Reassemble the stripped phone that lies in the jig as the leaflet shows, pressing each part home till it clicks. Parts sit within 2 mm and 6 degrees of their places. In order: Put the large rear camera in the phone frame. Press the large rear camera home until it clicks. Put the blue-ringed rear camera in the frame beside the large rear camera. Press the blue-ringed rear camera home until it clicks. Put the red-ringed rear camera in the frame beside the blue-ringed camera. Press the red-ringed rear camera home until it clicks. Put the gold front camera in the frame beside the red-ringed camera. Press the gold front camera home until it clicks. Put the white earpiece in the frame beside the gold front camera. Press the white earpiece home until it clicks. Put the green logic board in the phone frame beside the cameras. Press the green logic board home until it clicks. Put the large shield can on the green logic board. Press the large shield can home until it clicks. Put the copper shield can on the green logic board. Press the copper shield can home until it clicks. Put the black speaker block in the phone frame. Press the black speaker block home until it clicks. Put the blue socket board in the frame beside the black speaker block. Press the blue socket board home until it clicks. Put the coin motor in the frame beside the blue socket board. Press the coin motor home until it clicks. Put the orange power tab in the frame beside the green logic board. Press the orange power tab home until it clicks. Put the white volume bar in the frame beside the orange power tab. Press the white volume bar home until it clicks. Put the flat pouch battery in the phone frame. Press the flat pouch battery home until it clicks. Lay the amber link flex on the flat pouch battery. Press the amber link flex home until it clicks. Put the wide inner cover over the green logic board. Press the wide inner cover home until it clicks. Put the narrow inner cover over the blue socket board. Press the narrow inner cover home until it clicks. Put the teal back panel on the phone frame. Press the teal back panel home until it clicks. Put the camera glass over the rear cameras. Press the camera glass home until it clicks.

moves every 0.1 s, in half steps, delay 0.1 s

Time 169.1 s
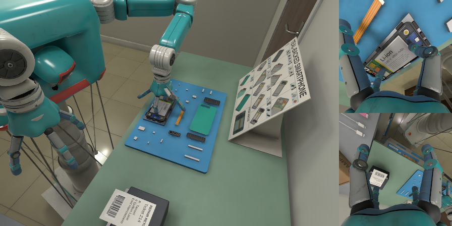C545 R441593312500600500560500580126t500427623i572500623m500572623r428500623e391550263 L499640398500600500465500406069t500541622i596500609m500459622r406500610e518563464

Lt500497500m500505500
L498502500t500487497i497500502m500520495r500500499
L498504500t500496499i501500500m500506499r498500498
L500504502t500488495i498500502m500517494r500500499
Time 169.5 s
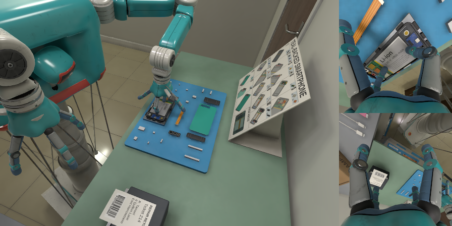C545 R441593312500600500560500580126t500427623i572500623m500572623r428500623e391550263 L498641398500600500465500406048t500532619i595500609m500471619r407500611e518564464

L500502502t500506499i502500499m500491499r497500497
L499502502t500501499i499500501m500499499r498500498
L498500500t500509501i501500499m500488501r497500497
L498500499t500508501m500491500
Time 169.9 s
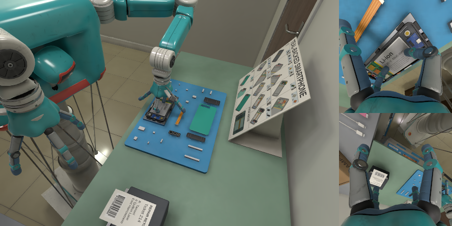C545 R441593312500600500560500580126t500427623i572500623m500572623r428500623e391550263 L499641398500600500465500406052t500534617i595500609m500468618r408500612e518564464

L500500498500502500500t500508501m500490500
Lt500507501m500492500
Lt500505501m500493501
L500500500500502500500
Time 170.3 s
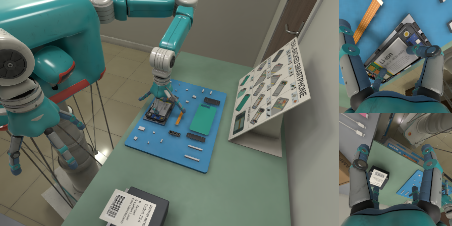C545 R441593312500600500560500580126t500427623i572500623m500572623r428500623e391550263 L499641397500600500464500407064t500538618i596500609m500461618r409500613e518564464

hold
Lt500502501m500498501
L498498500t500498500m500499501
L498494500t500497500
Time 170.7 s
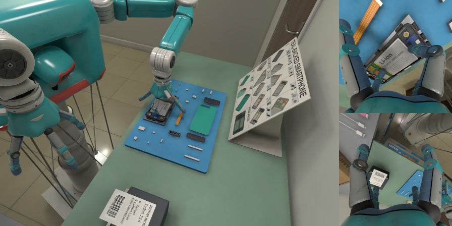C545 R441593312500600500560500580126t500427623i572500623m500572623r428500623e391550263 L499641397500600500464500407067t500540619i596500609m500459618r409500613e518564464

L498490500t500497500m500500501
L500490502m500501501
L500490500m500503500
hold
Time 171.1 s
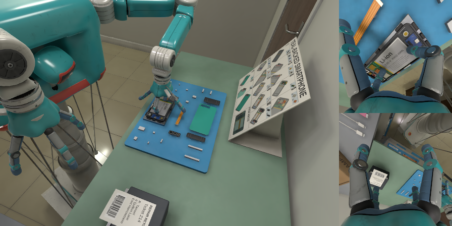C545 R441593312500600500560500580126t500427623i572500623m500572623r428500623e391550263 L499640397500600500464500407064t500538619i596500609m500460619r409500613e518563464

L498496500
hold
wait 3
L498486500498500500500
L498474499496500501500
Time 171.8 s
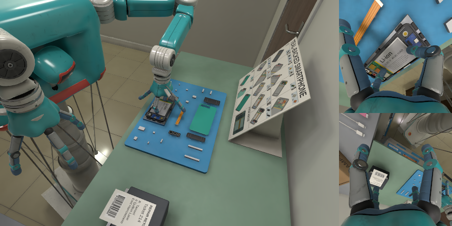C545 R442593312500600500560500580126t500427623i572500623m500572623r428500623e391550263 L499639397500600500464500407063t500538619i596500609m500461619r409500613e518563464

L496478491489500505500
L492490484482500509500t500498498m500504497r495500496
L491498482478500510500t500496499m500506499
L491500480475500508500t500489496i496500503m500516495r498500498
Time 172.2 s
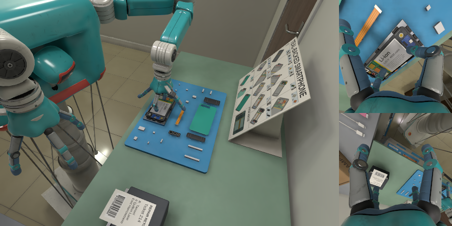C545 R441593312500600500560500580126t500427623i572500623m500572623r428500623e391550263 L498636394495599490464489407059t500536618i596500609m500464617r407500612e517562468

L491500480473500509500t500498497i501500500m500504495r498500498
L491502480475500508500t500500496
L491504480478500510500t500502497m500498497r497500497
L492506484480500509500t500499497m500500498
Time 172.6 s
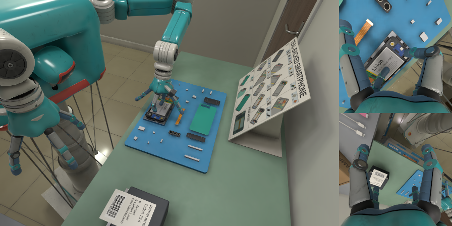C545 R441593313500600500560500580126t500427623i572500623m500572623r428500623e391550263 L496637389489595472465470411048t500532614i596500609m500470612r407500611e515565473

L493506487485500506500t500498498
L494508491488500503500t500498500m500503499
L497508497t500495500i497500503m500510496r499500499
L500506500t500499500i500500501m500502499r497500497
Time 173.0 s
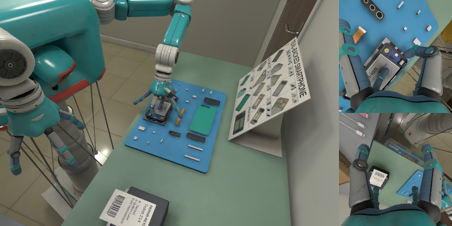C545 R441593312500600500560500580126t500427623i572500623m500572623r428500623e391550263 L495639386485591462467459415042t500529612i596500609m500474610r407500612e515567475

L498508500t500495497i497500502m500507497r498500498
L498510500t500501499i501500499m500495502r497500497
L498510500t500501500i503500497r495500495
L498512500i502500498m500492504r494500495
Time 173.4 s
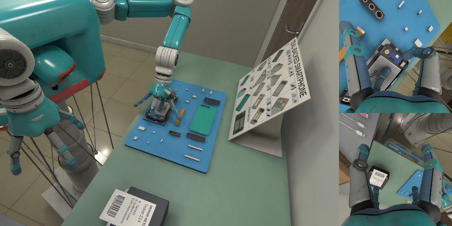C545 R441593313500600500560500580126t500427623i572500623m500572623r428500623e391550263 L495640386485591462467459415036t500527610i593500611m500477608r408500612e515568474

L499514502i503500497m500492504
L499514502i502500498m500491504r497500497e501502496
L499514502i502500498m500489505
Lm500488505r499500499
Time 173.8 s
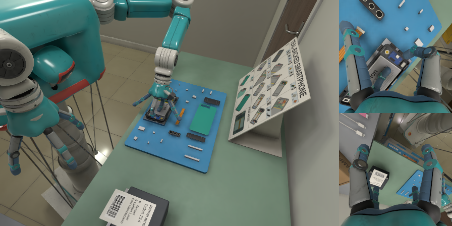C545 R441593313500600500560500580126t500427623i572500623m500572623r428500623e391551263 L494641386486592463467460414038t500528611i593500612m500477609r405500610e515567473

L499514502r497500497
Li502500498m500487506r497500497
L500512502i504500496m500486506
L503496503499506502500m500485506
L508482506500514502500t500499500m500494504r498500498
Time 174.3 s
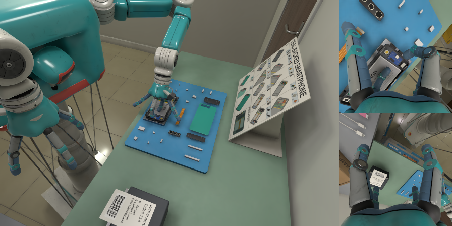C545 R441593312500600500560500580126t500427623i572500623m500572623r428500623e391551263 L495640386485592464465461415043t500529611i592500612m500472612r406500610e515567473

L514482505502524500500t500498500m500501500
L517486504503530497500t500494500m500509498
L517492504505534495500t500494500m500509498
L517494504507534494500t500495499m500503497r498500498
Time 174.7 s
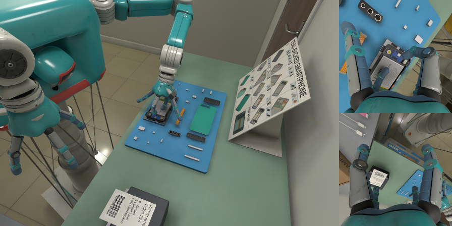C545 R441593312500600500560500580126t500427623i572500623m500572623r428500623e391550263 L498638387481593469450464421038t500525611i592500612m500473612r406500611e516564472

L517494504507534494500t500489495i502500498m500512492r500500499
L517496504507534494500t500495500i504500496m500508500r497500498
L517496504506534492500t500502501m500502501r497500497
L519496503506534490500t500497498i503500498m500509496r498500498
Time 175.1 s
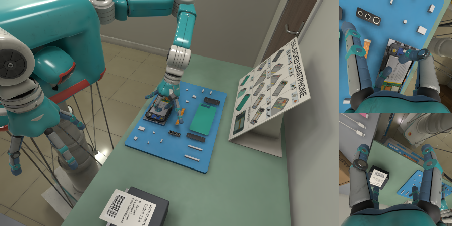C545 R441593312500600500560500580126t500427623i572500623m500572623r428500623e391550263 L502638388479596480428471437021t500517610i592500612m500483610r407500611e517564468

L519498503504534493500t500498501i505500496m500503501r497500497
L517498504504534493500
L517498504504534491500t500498503m500500504
L518498506504534491500t500495497i500500499m500508495r497500497
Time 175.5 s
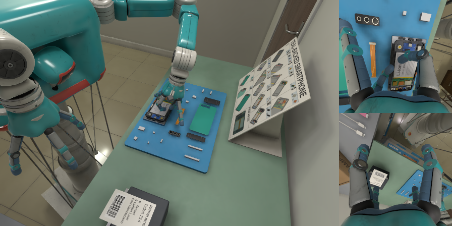C545 R441593312500600500560500580126t500427623i572500623m500572623r428500623e391550263 L506638389480597488414477454016t500515610i595500609m500486610r408500612e518564465

L518498506502534491500t500498501i501500499m500501501r496500496
L517500504501532489500t500500501
L517500504501534489500i503500497e503490487
L516500504502534491500m500498501e502494491
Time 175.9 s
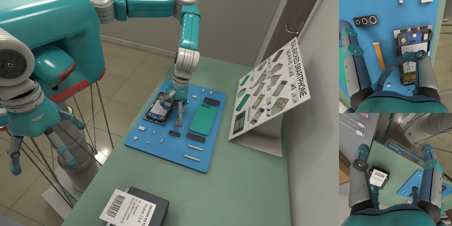C545 R441593312500600500560500580126t500427623i572500623m500572623r428500623e391550263 L510638390485599494404484477012t500513611i595500610m500488611r408500612e518563463

L517500504500534492500e501500496
L518504506499534490500i502500498e501498496
L516504506499534490500e501496496
L516502504499532490500i502500498e500500500
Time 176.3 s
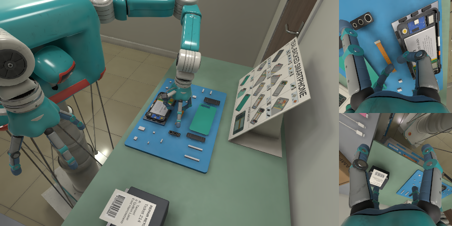C545 R441593313500600500560500580126t500427623i572500623m500572623r428500623e391551263 L514639391491600497400491503013t500513611i594500610m500487611r408500612e519562462

L517504504498534490500
L518508506498532492500
L514514507498528492500
L511516503497522495500
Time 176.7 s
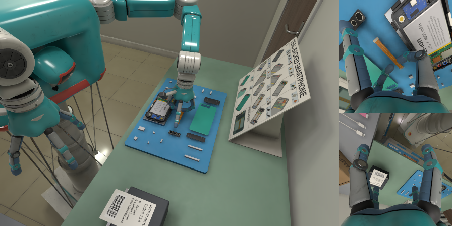C545 R441593312500600500560500580126t500427623i572500623m500572623r428500623e391551263 L519641392496600497404497527013t500513611i594500611m500487611r408500612e518563462

L505510503497512497500
L500502502500504498500
hold
hold
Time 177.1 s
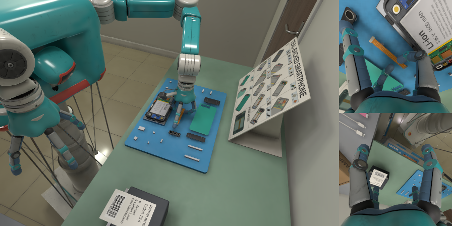C545 R441593312500600500560500580126t500427623i572500623m500572623r428500623e391551263 L520643392499600496406500535013t500513611i594500611m500487611r408500612e518564463

hold
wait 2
L498502500
L498506500
L499508502
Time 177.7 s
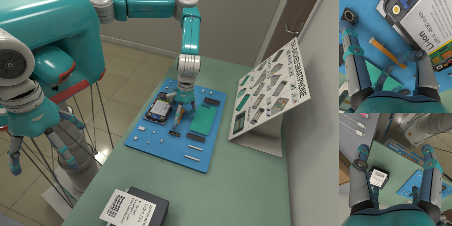C545 R441593312500600500560500580126t500427623i572500623m500572623r428500623e391551263 L520644392498600496406500535013t500513611i594500611m500487611r408500612e518565462

L500506500499498502500
L500504500
L498502500500500500500
Lr496500496
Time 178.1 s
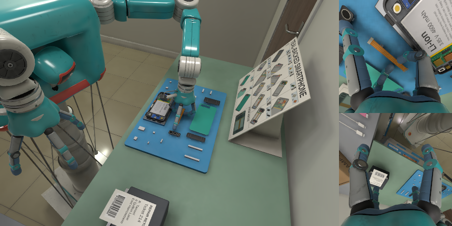C545 R441593312500600500560500580126t500427623i572500623m500572623r428500623e391551263 L520646392498600496406499534013t500513611i594500611m500487611r407500611e518566462

hold
Lr496500496
Lt500495500m500505500r497500497
hold
Lt500495500m500505500r498500498
Lt500497500
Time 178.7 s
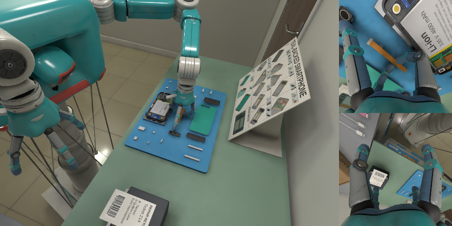C545 R441593312500600500560500580126t500427623i572500623m500572623r428500623e391551263 L520646392498600496406499535006t500509611i594500611m500490612r406500611e518566462

Lt500499499i501500499m500503498r499500499
Lt500499498r499500500
Li499500500
Lt500498499m500503499r501500500
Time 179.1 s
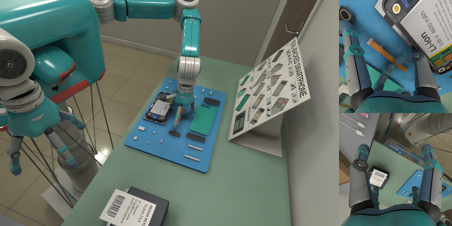C545 R441593312500600500560500580126t500427623i572500623m500572623r428500623e391551263 L520646392498600496406499535005t500509611i592500612m500491611r406500611e518566462

Lr502500502
Li502500498r504500503
hold
L498492500
L498478500
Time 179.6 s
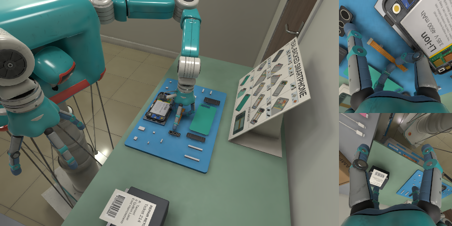C545 R441593312500600500560500580126t500427623i572500623m500572623r428500623e391551263 L520645392498600496406499535004t500509611i589500614m500491611r407500611e518565462

L487466505
L469462514
L452470523
L441482529
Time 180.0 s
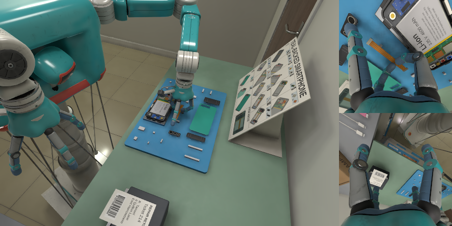C545 R441593312500600500560500580126t500427623i572500623m500572623r428500623e391551263 L514639395498600496406499535004t500508611i589500615m500491612r410500613e517562466

L439494530
L445504526
L459510519
L474514513
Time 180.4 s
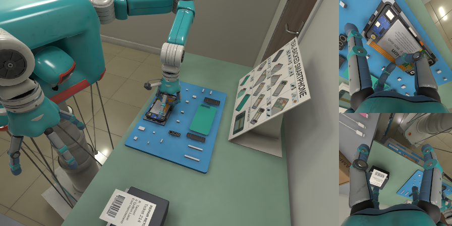C545 R441593312500600500560500580126t500427623i572500623m500572623r428500623e391551263 L503639400498600496406499535004t500508611i589500615m500491612r410500613e516562470

L487512507
hold
L498498500500502498500
hold
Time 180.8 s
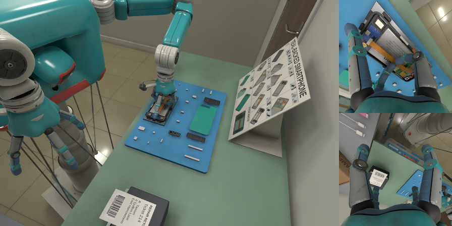C545 R441593312500600500560500580126t500427623i572500623m500572623r428500623e391551263 L501641401498600496406499535004t500508611i589500615m500491612r410500613e516563470

L498498500500500500500
hold
hold
hold
L500502500
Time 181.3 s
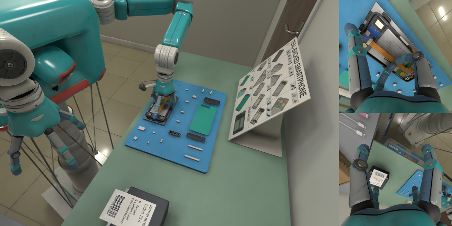C545 R441593312500600500560500580126t500427623i572500623m500572623r428500623e391551263 L501641401498600496406499535004t500508611i589500615m500491612r410500613e516563470

L499504502
L499506502500500502500
L499504502
L499502502
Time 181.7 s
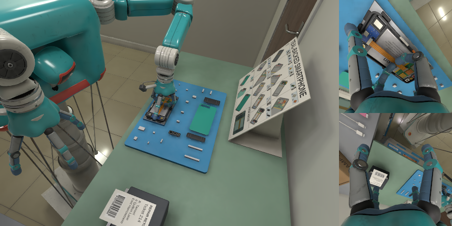C545 R441593312500600500560500580126t500427623i572500623m500572623r428500623e391551263 L501643401497600497406499535004t500508611i589500615m500491612r410500613e516564470

Lt500499499i503500498
Lt500499500i501500499m500501500
Lt500501500i501500500m500499500
Lt500502500m500497500
